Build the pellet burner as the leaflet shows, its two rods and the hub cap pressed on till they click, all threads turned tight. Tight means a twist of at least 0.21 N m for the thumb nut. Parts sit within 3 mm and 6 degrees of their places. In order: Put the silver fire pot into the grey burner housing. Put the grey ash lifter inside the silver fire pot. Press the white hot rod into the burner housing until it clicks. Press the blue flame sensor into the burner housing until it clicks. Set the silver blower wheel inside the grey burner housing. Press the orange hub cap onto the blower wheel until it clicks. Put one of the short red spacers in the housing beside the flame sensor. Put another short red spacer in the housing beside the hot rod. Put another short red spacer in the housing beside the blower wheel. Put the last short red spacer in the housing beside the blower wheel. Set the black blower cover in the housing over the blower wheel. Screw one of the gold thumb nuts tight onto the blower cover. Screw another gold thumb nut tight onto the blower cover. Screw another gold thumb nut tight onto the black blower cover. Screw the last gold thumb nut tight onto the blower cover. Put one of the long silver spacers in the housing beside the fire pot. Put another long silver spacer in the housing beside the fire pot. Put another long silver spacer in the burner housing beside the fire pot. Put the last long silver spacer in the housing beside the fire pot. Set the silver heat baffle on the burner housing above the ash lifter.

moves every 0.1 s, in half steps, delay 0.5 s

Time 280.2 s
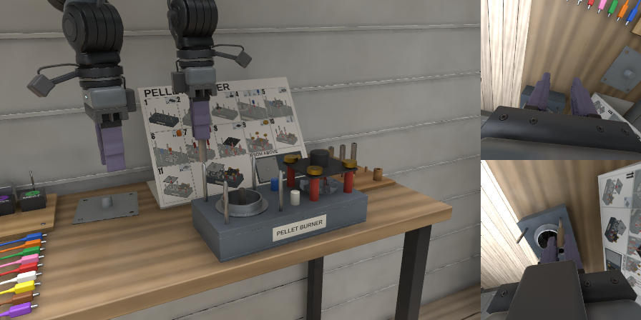C518 R480546422500600500469500595015e534448463 L446550395500600500449500586036e392444360

R500502500
R500518500
R500538500
R500550500
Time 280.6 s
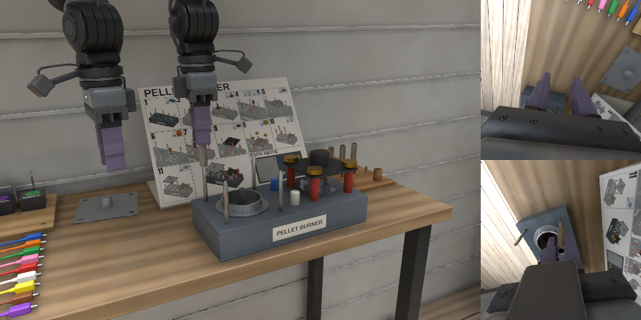C518 R481548422500600499469501595015e534449463 L446550395500600500449500586036e392444360

R500552500
R500552500
R500546500
R500536500
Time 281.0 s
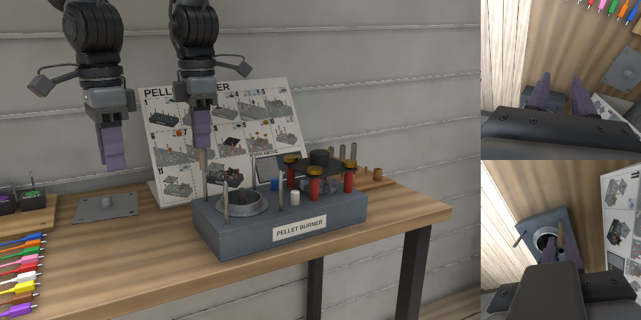C518 R480551422500600499469501595015e534450462 L446550396500600500449500586036e392444360

R500524500501498501515e495508491
R500512500
R499504501500500500500
hold
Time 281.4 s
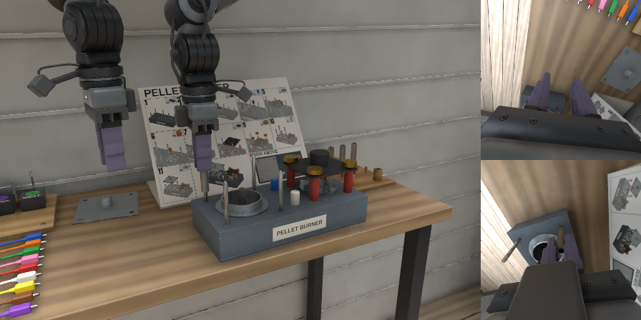C518 R481562422500600499469501595015e534457460 L446550395500600500449500586036e392444360

hold
hold
R501476499
R503452503
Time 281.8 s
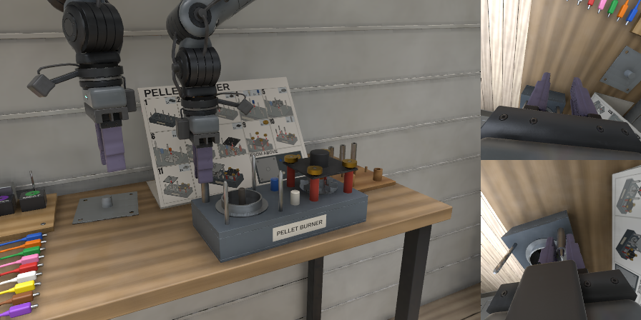C518 R480567422499600500468500595027e533460458 L446550395500600500449500586036e392444360

R515442516
R533446529
R554466551
R567488566e566474553
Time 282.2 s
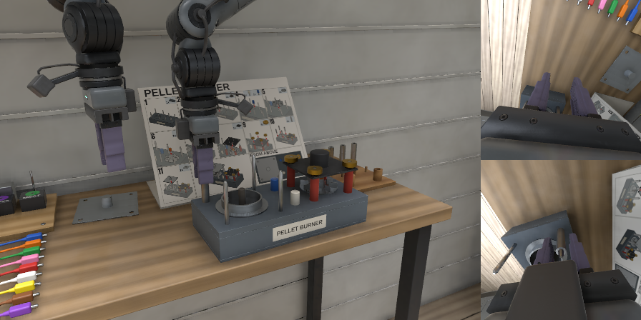C518 R480567422499600500468500595030e533460458 L446550395500600500449500586036e392444360

R576498572
R577500570
R579502572
R576502572e585480535
